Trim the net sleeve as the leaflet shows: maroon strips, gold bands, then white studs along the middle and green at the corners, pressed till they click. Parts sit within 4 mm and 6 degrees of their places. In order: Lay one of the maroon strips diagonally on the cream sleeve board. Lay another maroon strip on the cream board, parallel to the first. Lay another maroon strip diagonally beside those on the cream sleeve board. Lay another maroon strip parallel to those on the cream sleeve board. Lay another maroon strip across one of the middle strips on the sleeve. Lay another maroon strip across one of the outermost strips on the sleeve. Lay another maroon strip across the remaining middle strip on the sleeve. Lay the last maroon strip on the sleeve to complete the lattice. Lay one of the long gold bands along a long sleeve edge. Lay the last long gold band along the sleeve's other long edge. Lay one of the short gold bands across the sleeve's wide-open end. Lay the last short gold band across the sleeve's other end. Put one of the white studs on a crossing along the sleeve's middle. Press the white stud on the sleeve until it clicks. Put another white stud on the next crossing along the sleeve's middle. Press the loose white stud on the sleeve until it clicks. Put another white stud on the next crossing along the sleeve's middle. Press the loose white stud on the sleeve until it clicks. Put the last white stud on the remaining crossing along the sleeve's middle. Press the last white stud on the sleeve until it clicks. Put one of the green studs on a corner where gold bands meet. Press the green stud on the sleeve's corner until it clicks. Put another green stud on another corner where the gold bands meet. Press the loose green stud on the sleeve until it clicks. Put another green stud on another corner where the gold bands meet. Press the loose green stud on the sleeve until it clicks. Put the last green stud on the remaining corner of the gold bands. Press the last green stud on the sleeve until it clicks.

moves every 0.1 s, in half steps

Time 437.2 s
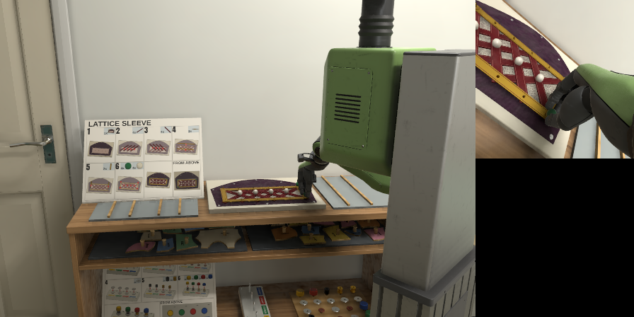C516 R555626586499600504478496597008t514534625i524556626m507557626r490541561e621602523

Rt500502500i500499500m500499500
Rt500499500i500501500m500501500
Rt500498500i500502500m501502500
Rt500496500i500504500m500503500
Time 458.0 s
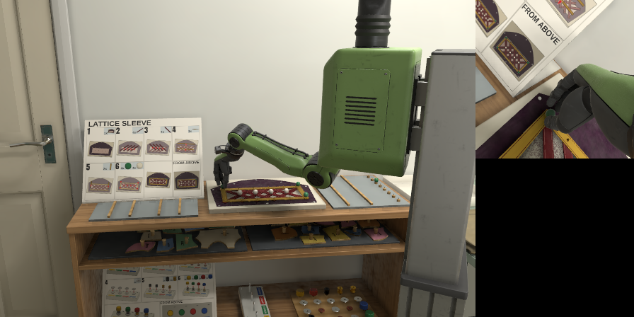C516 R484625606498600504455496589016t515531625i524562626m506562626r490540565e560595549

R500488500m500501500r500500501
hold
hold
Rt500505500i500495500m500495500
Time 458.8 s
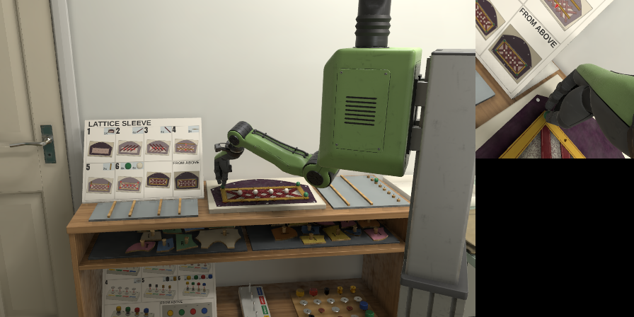C516 R484623606498600504455496589001t516539625i524555626m506555626r490540566e560595549

Rm500497499
Rt500506498i499496499m500496498
R500504500t501511496i498495498m500495497r500500497
R500508500t502515494i498493497m500493497
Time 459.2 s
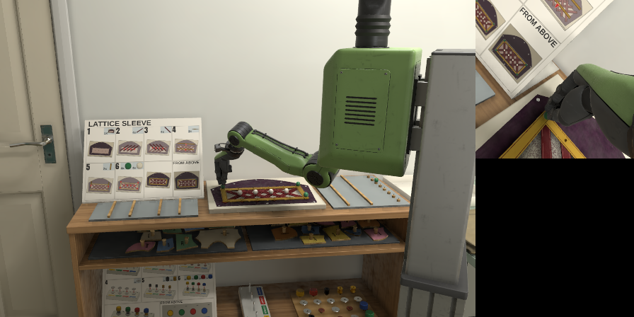C516 R484623606498600504455496589000t515543624i524551625m506551624r490540564e560595549

R503514500t501506498i499497499m500497499r500500497
R504518499t501508497i499496498m500496499r500500497
R506524500t501513495i498494497m499495498
R506528500r500500497
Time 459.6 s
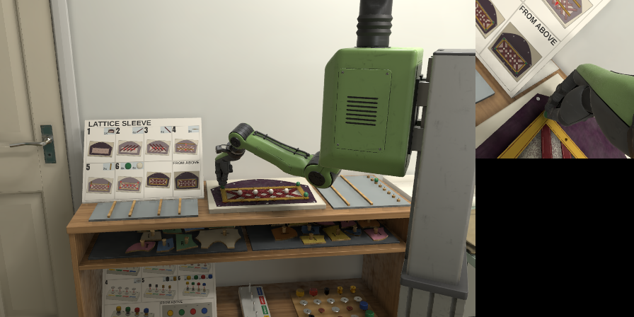C516 R484624607497600505455495589000t515544624i524552625m506550624r490540561e561595549

R507532502t500506498i499496499m500498500r500501497
R507534502t500505498m500499500r500501498
R508536503r500501500
R507538502
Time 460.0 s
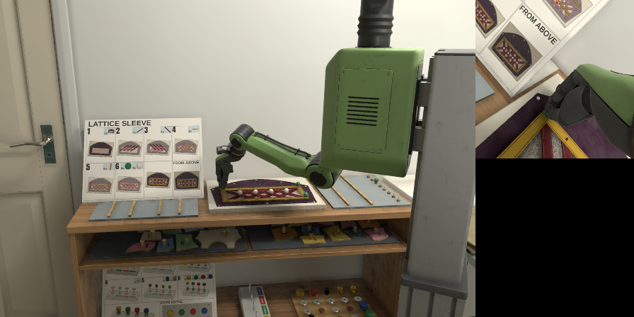C516 R484625607496600505455493589000t516544623i524552626m506550624r490541559e561595549

R507538502t500506498m500498499
Rt500507498i498495498
Rt501509497m500497499r500500499
Rt501510497i498494498m500496499r500501499
R507536502t501510496i498493497r500501498
R504526502t500508497i498494497m500497499r500501498
R501516501t500506498i498495498
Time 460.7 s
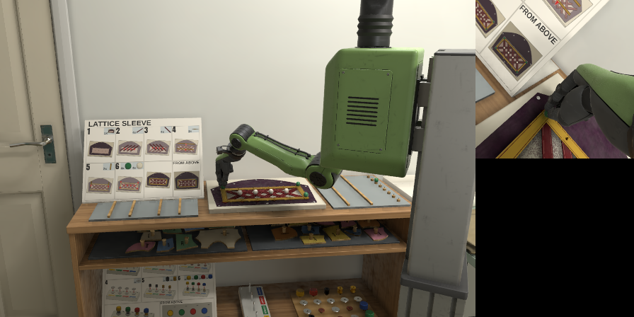C516 R484625606497600505455494589000t516545623i524553626m506550624r490543557e561596549

R496504501t500505499m500498500
R494496500t500504499i498495499
R494496500t500500499i499499499m500502500r500499502
Rt500494500i500506500m500508501r500499505
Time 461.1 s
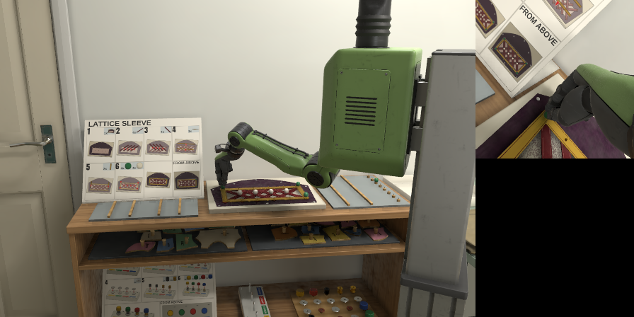C516 R484624607498600504455496589000t515543624i523552625m506551624r490542558e560595549

Rt500489501i501512501m501512501r500500507
Rt500489501i501509500m501511501r500499506
Ri500505500m500508501r500499505
Rm500502500
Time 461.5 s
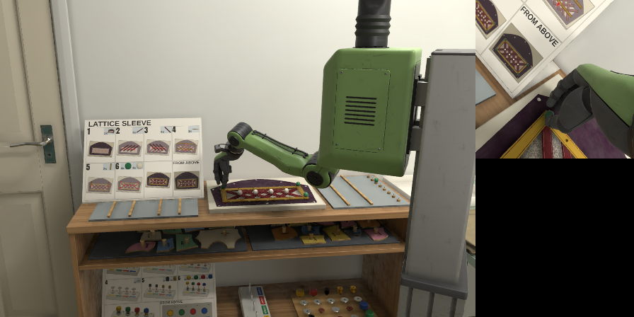C516 R484624606498600504455496589015t515532624i524562626m506563625r490541565e560595549

hold
hold
R500502500
R500506500
R501510499500498500500
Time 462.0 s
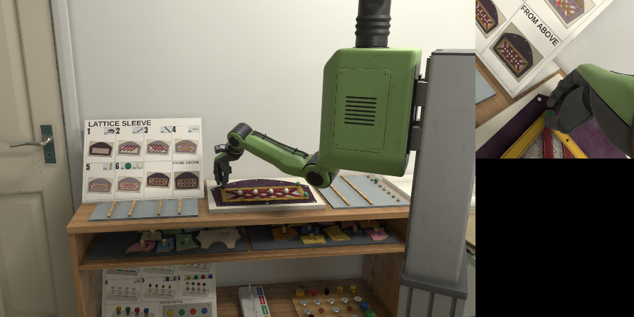C516 R484625606498600504455496589016t515531624i524562626m506563625r490541566e560595549

R500512500
R499510501
R499508501
R500506500
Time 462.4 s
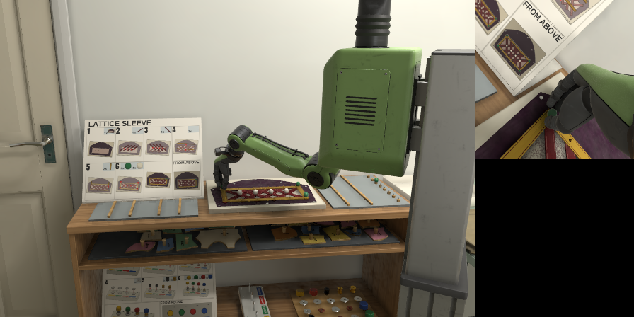C516 R483627607498600504454496589016t515531624i524562626m506563625r490541566e560596549

hold
R500500500
Rt500505500i500495500m500496500
Rt500506500i500494500m500495500
Ri500494500m500495500
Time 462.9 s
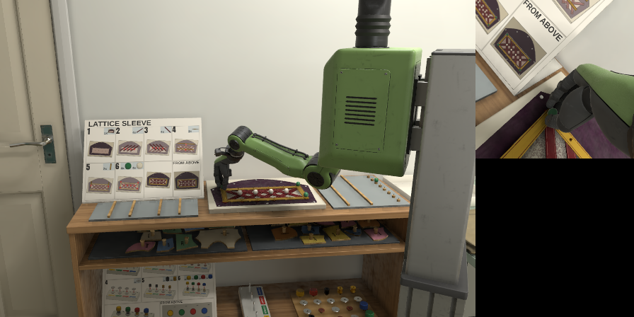C516 R484627607498600504454496589010t515534625i524558626m507560626r490541566e560596549

Rt500500499i500494500m500500499
Rt500504499i500498499m500498499
Rt500506498i499498498m500497498r500500497
hold
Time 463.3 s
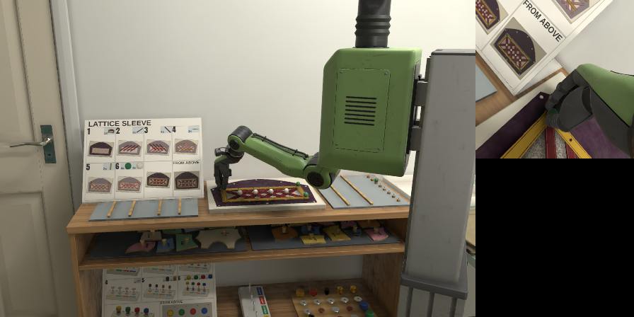C516 R483627607498600504454496589009t515534625i524556626m507560625r490541566e560596549

R500498500m500497499r500500497
R500496500r500500497
R500494500
R500492500
